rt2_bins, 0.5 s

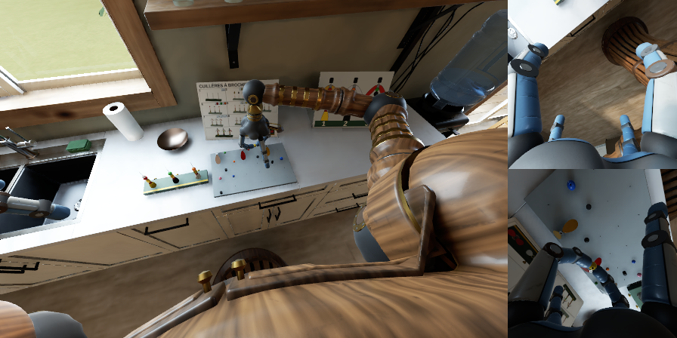R 612 -188 117, 0 -1 -100, -15 99 -1, 9, tips 0 -15 162, 127 0 173, 0 14 162, -116 0 177. L 265 360 485, 0 0 -100, 15 -99 0, 195, tips 0 110 179, 110 0 179, 0 -110 179, -110 0 179. Base. Camera 102 -20 749, 52 -17 -84, -30 -95 0

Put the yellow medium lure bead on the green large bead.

0 124 213 152 128 127 56 255 128 128 128 128 128 128 128 128 128 128 128 128 128 129 128 128 128 128 0 128 128 128 128 128 128 128 128 128 128 128 128 128 128 128
